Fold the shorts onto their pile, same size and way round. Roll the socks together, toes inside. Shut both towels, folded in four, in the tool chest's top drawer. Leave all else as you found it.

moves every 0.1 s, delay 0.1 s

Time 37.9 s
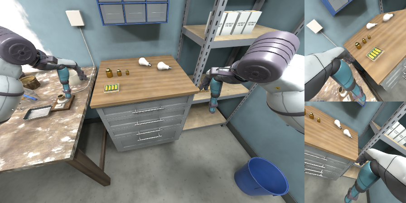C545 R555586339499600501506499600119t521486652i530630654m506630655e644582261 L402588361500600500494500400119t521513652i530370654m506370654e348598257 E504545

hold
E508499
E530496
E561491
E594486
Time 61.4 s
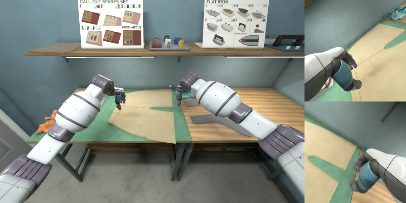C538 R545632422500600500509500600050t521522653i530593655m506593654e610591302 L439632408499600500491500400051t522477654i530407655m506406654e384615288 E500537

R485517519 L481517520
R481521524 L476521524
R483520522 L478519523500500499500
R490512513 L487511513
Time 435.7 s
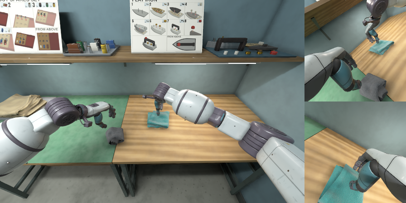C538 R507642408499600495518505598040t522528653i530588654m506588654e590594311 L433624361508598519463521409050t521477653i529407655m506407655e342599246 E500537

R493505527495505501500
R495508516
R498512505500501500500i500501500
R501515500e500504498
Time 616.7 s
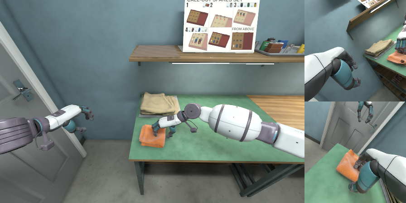C538 R511651359483598503402483513056t522520653i529596655m506596654e632584287 L415609343512591539474541413036t522470653i530414654m506413654e323546217 E500537

R498501501500500502500t500505500i501495500m500495500
R497502501500500503500m500495500
R497502501t500502500i500499500m500499500
R497502500501500502500t500507499i500496499m500499499
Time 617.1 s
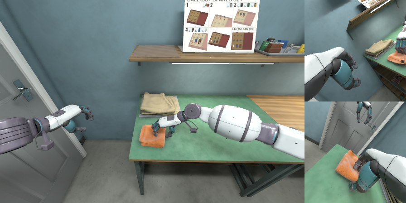C538 R510651360480598503403480513050t522522653i530592655m506592654e632585287 L415609343512591539474541413036t522470653i530414654m506413654e323546218 E500537

R497502500501500503500t501512498i500493499m500497499
R497502500500500504500t501515498i500491499m500496500
R497501501500500503500t501512498i500492499m500496500
R498501501501500502500t500508499i500494499m500496500
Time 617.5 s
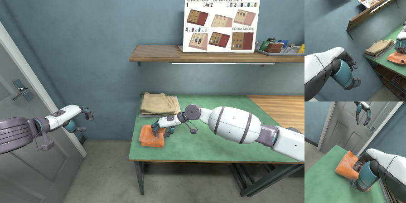C538 R509651360476597503404476513033t522534652i530585654m506588654e632587286 L415609343512591539474541413036t522470653i530414654m506413654e323546217 E500537

R497501500500500502500t500507499i500494499m500496499
R497501500500500502500i500495499m500496499
Rt500505499i500495499m500496500
R498501500500500501500t500505499i500495499m500496500
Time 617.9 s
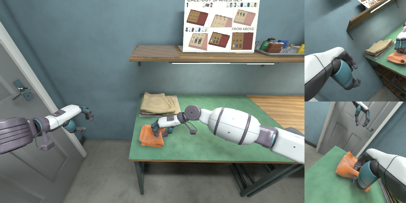C538 R508651360474596504404473513021t523540651i530580653m506584653e631588285 L415609343512591539474541413036t522470653i530414654m506413654e323546217 E500537

R497500501500500501500
R497501501500500501500t500505500i500496500m500497500
Rt500505499i500496500m500497500
R498501500
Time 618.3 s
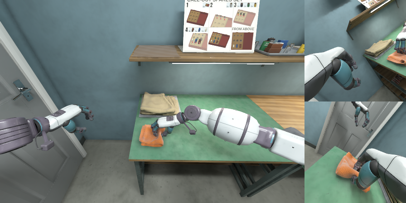C538 R507651360472596504405472513016t523542651i530577653m506580653e631589286 L415609343512591539474541413036t522470653i530414654m506413654e323546217 E500537

Rt500506498i500495499m500497499
R498501501m500497500
R498501501
Rt500507499
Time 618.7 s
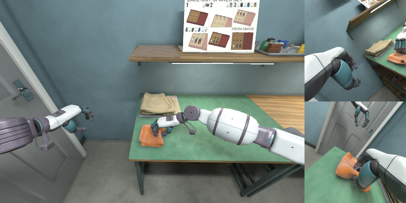C538 R506651360472596504405472513014t522542651i530575653m506578653e631589286 L415609343512591539474541413036t522470653i530414654m506413654e323546217 E500537

Ri499496499m500497499
R499501500i499495499
Rt500508498
Rm500497500
Ri500495499
Rt501509498
Ri500494499m500496499
hold
Rt500510497
Ri500494498m500496499
R499497501500500501500
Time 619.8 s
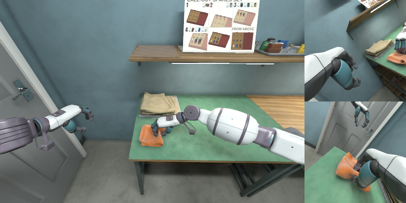C538 R506651360472596504405472513012t522543652i529574654m506576654e631589286 L415609343512591539474541413036t522470653i530414654m506413654e323546218 E500537

R498490501501500502500
R497484501501500503500i500494498e503494500
R497480501500500503500
R496480501500500503500
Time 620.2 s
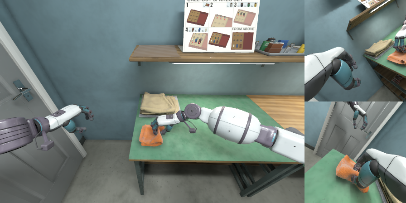C538 R505645360469595505406468512010t522544652i530574654m506575654e632587286 L415609343512591539474541413036t522470653i530414654m506413654e323546217 E500537

R494481500500500503500
R493481500500499503500
R493481501500499503500
R493481501501499503500
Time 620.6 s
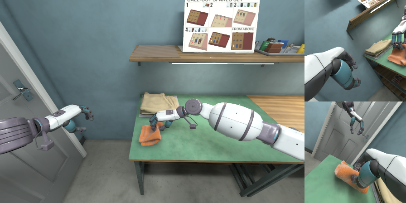C538 R502637360465594504407465512010t522544651i530574654m506575654e632587286 L415609343512591539474541413036t522470653i530414654m506413654e323546217 E500537

R493481501501499503500e500496502
R493481500500499504500e500495503
R493479499500499504500
R493478499500499503500
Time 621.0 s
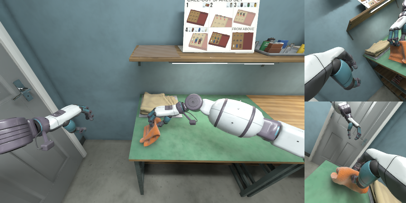C538 R499629361460592505409460510010t522544651i530574654m506575654e631585287 L415609343512591539474541413036t522470653i530414654m506413654e323546217 E500537

R493477499500498503500
R493477499500498503500
R493478499500499503500
R494478498500499503500
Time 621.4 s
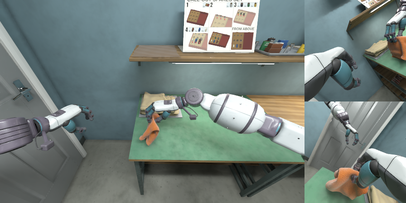C538 R496619360457590504410456508010t522545651i530574654m506575654e631584289 L415609343512591539474541413036t522470653i530414654m506413654e323546217 E500537

R496480496500498502500e501493502
R498481496500498502500e502491502
R499481496500498501500e502493501
R499482496500498501500e501494501
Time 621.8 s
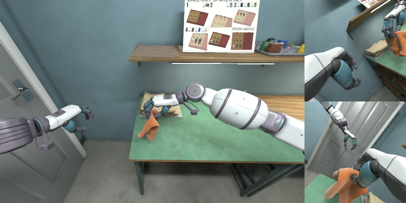C538 R494610358454589503412454506009t522545651i530574654m506575654e631581290 L415609343512591539474541413036t522470653i530414654m506413654e323546217 E500537

R499480496e502493501
R499485497500499501500
R500493498
hold
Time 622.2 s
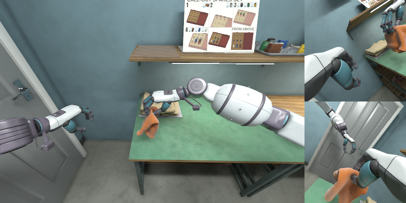C538 R494603357453588502412453504009t522545651i530574654m506575654e631579290 L415609343512591539474541413036t522470653i530414654m506413654e323546218 E500537

hold
hold
hold
hold
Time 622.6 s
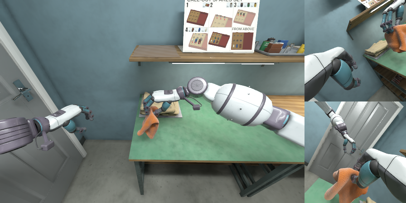C538 R494603357453588502412453504009t522545651i530574654m506575654e631579290 L415609343512591539474541413036t522470653i530414654m506413654e323546217 E500537

R500501501
hold
hold
hold
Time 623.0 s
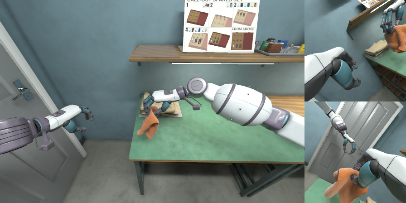C538 R494603357453588502412453504009t522545651i530574654m506575654e631579290 L415609343512591539474541413036t522470653i530414654m506413654e323546217 E500537

hold
hold
hold
hold
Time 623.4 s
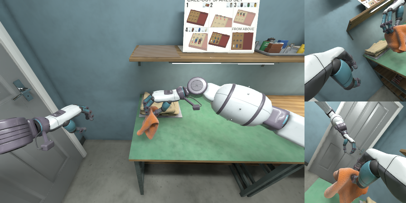C538 R494603357453588502412453504009t522545651i530574654m506575654e631579290 L415609343512591539474541413036t522470653i530414654m506413654e323546217 E500537

hold
B500500501
B499500505
B498500512
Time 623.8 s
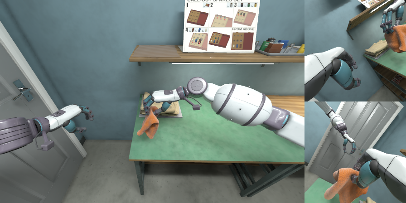C538 R494603357453588502412453504009t522545651i530574654m506575654e631579290 L415609343512591539474541413036t522470653i530414654m506413654e323546218 E500537

L500500499 B497500520
B496501527
B495501533
B495501539
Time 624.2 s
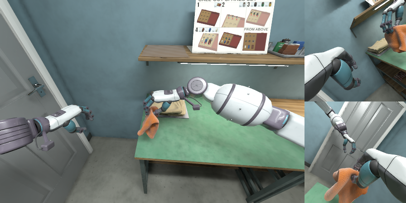C538 R494603357453588502412453504009t522545651i530574654m506575654e632579289 L415609342512591539474541413036t522470653i530414654m506413654e323546220 E500537

B494501545
B493501551
B492501557
B491501562
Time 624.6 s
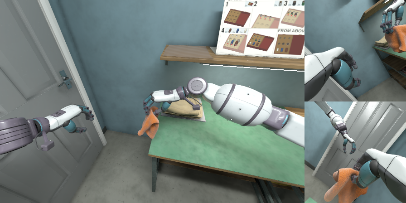C538 R494603357453588502412453504009t523545651i530574654m506575654e633579287 L415609342512591539474541412036t522470653i530414654m506413654e324546221 E500537

B490501566
B489501570
B489501574
B489501577
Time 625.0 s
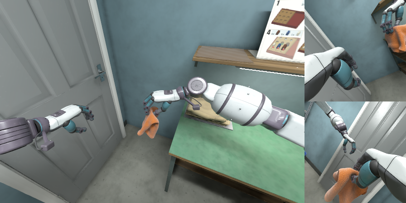C538 R494603357453588502412453504009t523545651i530574654m506575654e634579287 L415609342512591539474541413036t522470653i530414654m506413654e324546223 E500537

B489501580
B488501582
B488501583
B488501583
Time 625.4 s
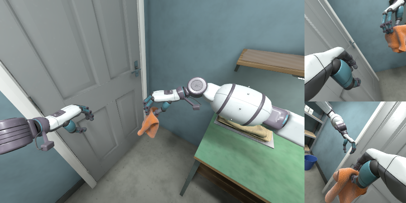C538 R494603357453588502412453504009t523545651i530574654m506575654e634579286 L415609342512591539474541413036t522470653i530414654m506413654e324546223 E500537

B488501584
B488501584
B488501583
B488501582
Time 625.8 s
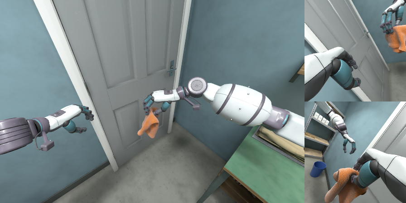C538 R494603357453588502412453504009t524545651i530574654m506574654e634579287 L415609342512591539474541413036t522470653i530414654m506413654e324546223 E500537

B488501580
B489501577
B490501573
L500500500500500501500 B490501570
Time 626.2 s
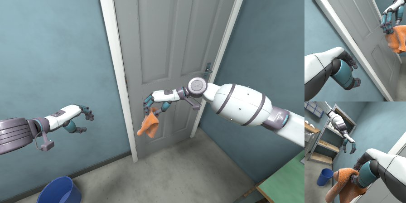C538 R494603357453588502412453504009t524545651i530574654m506574654e634579287 L415609343512591539474541413036t522470653i530414654m506413654e324546223 E500537

B490501566
B491501562
R500500499501500500500 B492501557
B493501551
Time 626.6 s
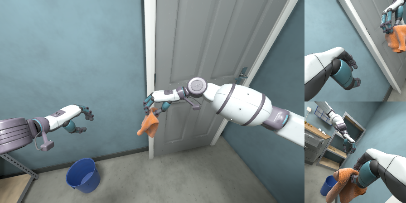C538 R494603357453588502412453504009t524545651i530574654m506574654e634579288 L415609342512591539474541413036t522470653i530414654m506413654e324546222 E500537

B494501545
Ri500493498 L501500501 B494501539
B495501533
B496500526
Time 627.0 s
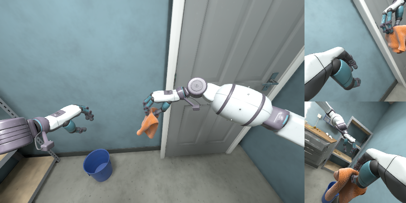C538 R494603357453588503412453504009t524545651i530574654m506574654e633579289 L415609342512591539474541413036t522470653i530414654m506413654e324546220 E500537

Rt499509498m500497499 B497500519
B498500512
B500500506
Ri500492498 B500501504
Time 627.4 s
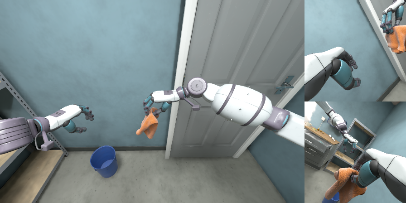C538 R494603357453588503412453504008t524545652i530574654m505574654e631579290 L415609343512591539474541413036t522470653i530414654m506413654e323546218 E500537

Rt499509497 B500502508
Rm501497499 B500502515
Rm501496499 B500503522
B500504529
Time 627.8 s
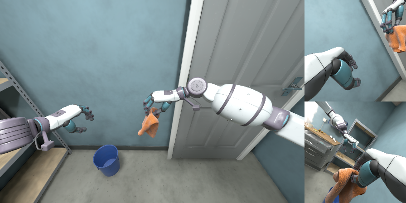C538 R494603357453588503412453504008t524545652i530574654m506574654e632579289 L415609343511591539474541413036t522470653i530414654m506413654e323546219 E500537

Ri500491497 B500505536
Rt498510497m500497499 B500506542
B500507547
B501507553
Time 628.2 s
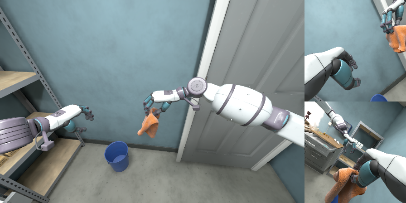C538 R494603357453588503412453504008t525545652i530574654m506573654e633579288 L415609342511591539474541413036t522470653i530414654m506413654e324546220 E500537

Ri499491497 B501508559
B500509563
B500510567
B500510572
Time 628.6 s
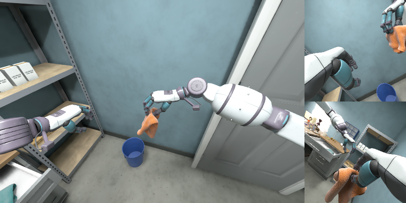C538 R494603357453588503412453504008t525545652i530574654m506573654e634579286 L415609342511591539474541413036t522470653i530414654m506413654e324546221 E500537

B500510575
B500511578
B500511580
B500511582
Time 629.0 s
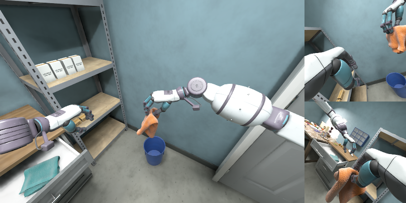C538 R494603357453588503412453504007t525545652i529574654m506572654e635579286 L415609342512591539474541413036t522470653i530414654m506413654e324546223 E500537

Rm500497499 B500512583
B500512584
B500512584
B500512584
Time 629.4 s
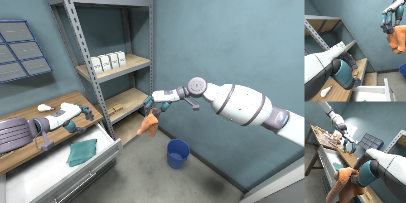C538 R494603357453588503412453504007t525545652i529574654m506572654e635579286 L415609342512591539474541413036t522470653i530414654m506413654e325546223 E500537

B500512583
B500511581
B500511578
B500511575
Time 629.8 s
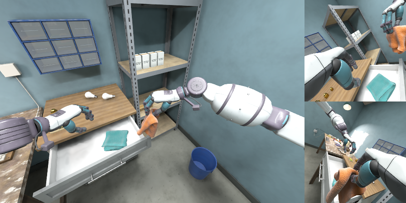C538 R494603357453588503412453504007t525545652i529574654m506572653e635579286 L415609342512591539474541413036t522470653i530414654m506413654e325546222 E500537

R501499500 B500510572
B500509569
B500509565
B500509560
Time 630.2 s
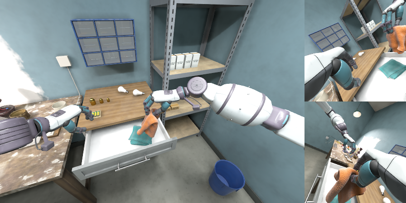C538 R494603357453588503412453504007t526545652i529574654m506572653e634579287 L415609342512591539474541413036t522470653i530414654m506413654e324546222 E500537

B500508555
B500507549
B500506543
B500505537
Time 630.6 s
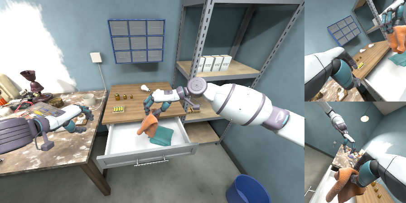C538 R494603357453588503412453504007t526545652i529574654m506572653e633579288 L415609343512591539474541413036t522470653i530414654m506413654e324546220 E500537

B500504531
B501503524
B501502517
B500502510
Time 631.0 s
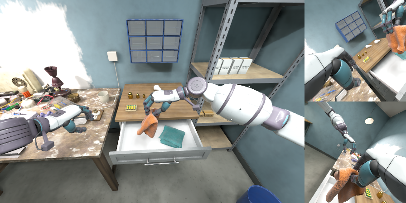C538 R494603357453588503412453504007t526545652i529574654m506572653e632579289 L415609343512591539474541413036t522470653i530414654m506413654e324546219 E500537

hold
hold
hold
hold
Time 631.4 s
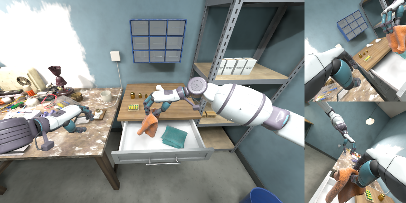C538 R494603357453588503412453504007t526545652i529574654m506572653e631579290 L415609343512591539474541413036t522470653i530414654m506413654e323546218 E500537

hold
hold
hold
hold
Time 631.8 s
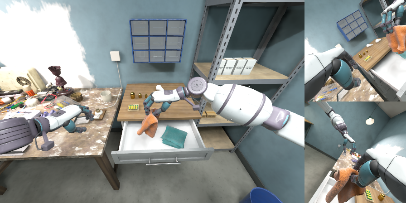C538 R494603357453588503412453504007t526545652i529574654m506572653e631579290 L415609343511591539474541413036t522470653i530414654m506413654e323546217 E500537

hold
hold
hold
hold
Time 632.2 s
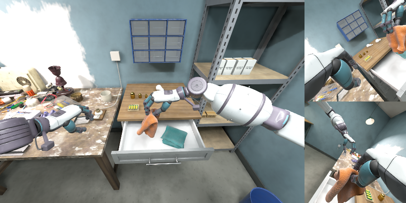C538 R494603357453588503412453504007t526545652i529574654m506572653e631579290 L415609343511591539474541413036t522470653i530414654m506413654e323546217 E500537

hold
hold
hold
hold
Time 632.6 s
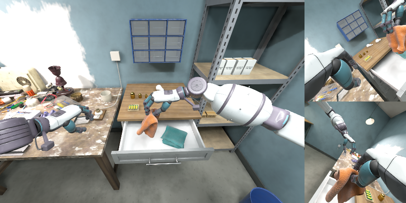C538 R494603357453588503412453504007t526545652i529574654m506572653e631579290 L415609343511591539474541413036t522470653i530414654m506413654e323546217 E500537

hold
hold
hold
hold
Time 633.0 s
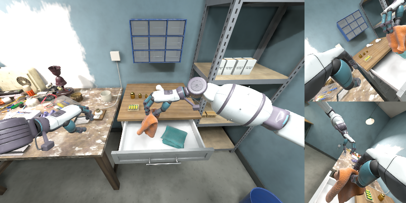C538 R494603357453588503412453504007t526545652i529574654m506572653e631579290 L415609343511591539474541413036t522470653i530414654m506413654e323546217 E500537

hold
hold
hold
hold
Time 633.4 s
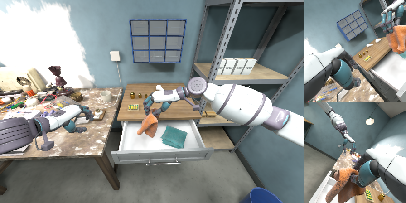C538 R494603357453588503412453504007t526545652i529574654m506572653e631579290 L415609343511591539474541413036t522470653i530414654m506413654e323546217 E500537

hold
hold
hold
hold
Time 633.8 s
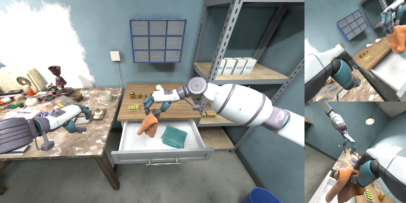C538 R494603357453588503412453504007t526545652i529574654m506572653e631579290 L415609343511591539474541413036t522470653i530414654m506413654e323546217 E500537

hold
hold
hold
hold
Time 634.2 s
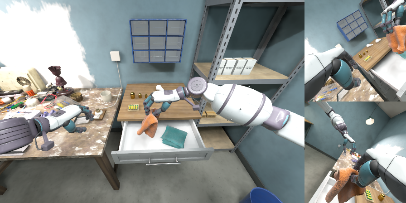C538 R494603357453588503412453504007t526545652i529574654m506572653e631579290 L415609343511591539474541413036t522470653i530414654m506413654e323546217 E500537

hold
hold
hold
hold
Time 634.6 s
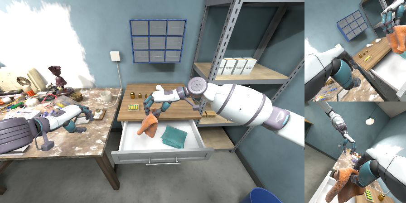C538 R494603357453588503412453504007t526545652i529574654m506572653e631579290 L415609343511591539474541413036t522470653i530414654m506413654e323546217 E500537

hold
R493505503
R486509506500499500500
R483512507
R484511507500499500500
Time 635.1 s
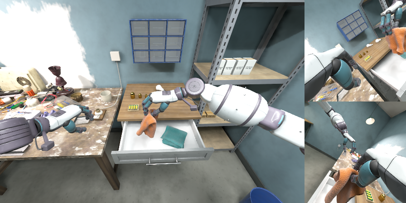C538 R491605358453588503412453503007t526545652i529574654m506572653e629581292 L415609343511591539474541413036t522470653i530414654m506413654e323546218 E500537

R484511506500499500500
R484510506500499500500
R484511507500499500500e485504511
R485511507500499500500
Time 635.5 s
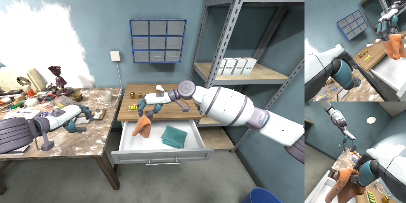C538 R484610361453588501412453502007t526545652i529574654m506571653e622584296 L415609343511591539474541413036t522470653i530414654m506413654e323546217 E500537

R484511507500499500500
R484512506
R485513505501499500500
R487515504
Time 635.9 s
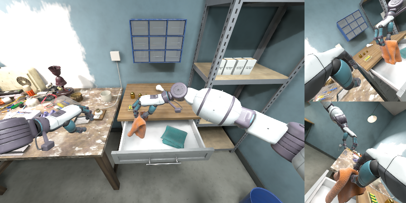C538 R476616364453588500412453501007t526545652i529574654m506571653e614588301 L415609343511591539474541413036t522470653i530414654m506413654e323546217 E500537

R488517503500499500500
R488517503e488506505
R487517503
R488516503
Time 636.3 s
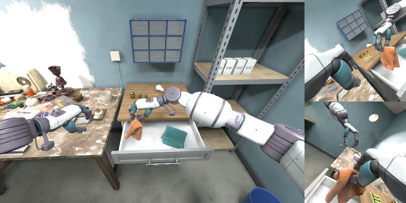C538 R471622366453588500412453500007t526545652i529574654m506571653e610591303 L415609343511591539474541413036t522470653i530414654m506413654e323546217 E500537

R488518502500499500500
R488517503
R494518502
R499518500
